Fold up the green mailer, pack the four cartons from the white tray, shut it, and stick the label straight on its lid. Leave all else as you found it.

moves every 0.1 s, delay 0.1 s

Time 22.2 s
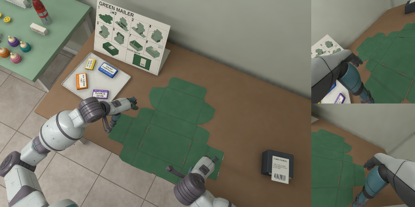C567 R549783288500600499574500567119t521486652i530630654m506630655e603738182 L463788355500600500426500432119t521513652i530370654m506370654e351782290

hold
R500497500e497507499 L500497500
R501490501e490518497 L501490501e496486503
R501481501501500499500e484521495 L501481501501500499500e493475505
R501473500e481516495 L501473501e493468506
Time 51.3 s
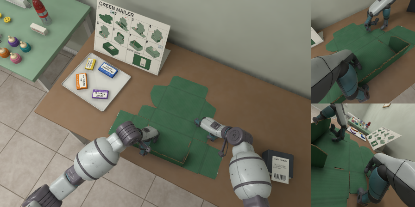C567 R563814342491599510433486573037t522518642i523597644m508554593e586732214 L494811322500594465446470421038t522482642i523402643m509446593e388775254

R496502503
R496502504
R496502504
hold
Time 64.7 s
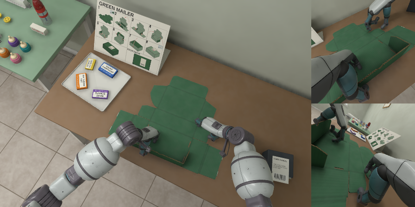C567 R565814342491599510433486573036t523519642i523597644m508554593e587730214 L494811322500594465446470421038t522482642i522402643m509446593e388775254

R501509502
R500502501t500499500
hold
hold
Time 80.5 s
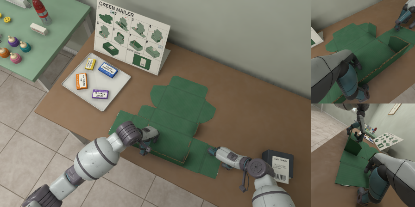C567 R579815306490599510427486567037t522519641i523597644m508554593e603723184 L494811322500594465446470421037t522481642i523402644m509446593e389775254

hold
Rt501499501
hold
Lt500500501
hold
R500502501
R498502502 Li500489503
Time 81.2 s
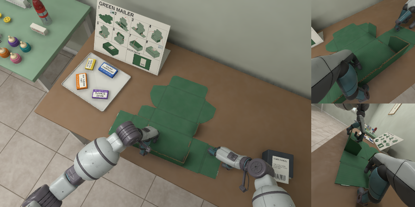C567 R579815306490599510427486567037t523518642i523597644m508554593e603723184 L494811322500594465446471421038t522482643i523403644m509446593e389775254

R497502503
R496502503
R496502503 Lt499499499
R495502503 Li499489502
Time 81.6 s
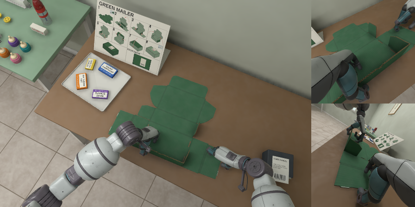C567 R577815307490599510427486567037t523518642i523597644m508554593e603723184 L494811322500594465446471421037t522482643i523403644m509446593e389775254

R495502504 Lt499499499
R496502504
R501502501t500501500
hold
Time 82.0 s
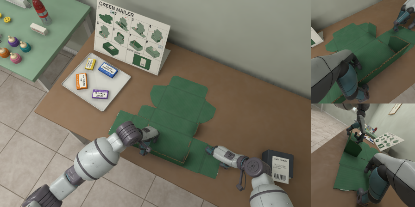C567 R576815307490599509427486566038t522517642i523597644m508554593e603723185 L494811322500594465446470421037t522481642i523402643m509446593e389775254

hold
Rt500501500
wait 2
R497503502 Lt501500500i499489503
R494502502
R493498502
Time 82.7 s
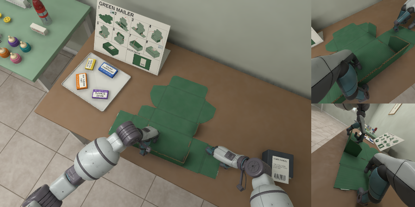C567 R576815307490599510427486567037t522518642i523597644m508554593e603723184 L494811322500594465446470421037t522481642i523402643m509446593e389775254

R495492502500500501500t502503499
R495484503502500503500t503504498
R493479503504500506500t504504498
R490477503508500510500t504505498 Li499489504
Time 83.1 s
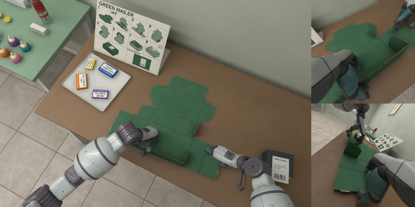C567 R575810307488599511427484566039t520516643i523597644m508554593e604722182 L494811322500594465446470421037t523481642i523402643m509446593e389775254

R489477504510500512500 L500515496t499500501
R487480504511501514500t505506498
R485483505512501514500t505506497e494516485
R483488505512501514500e492519488 Lt500499500
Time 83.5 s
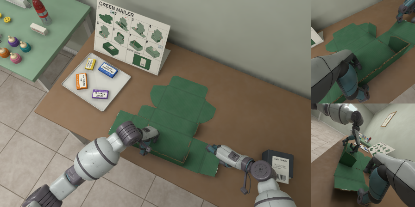C567 R572799308474594523430465563037t521519642i523597644m508554593e604725176 L494811323500594465446470421038t522482643i523403644m509446593e389775254

R485492505510500512500t505503499
R499497501502500504500
R515501497494501494500t504498502
R523511495488501488500t502497502 L499515496t499499500
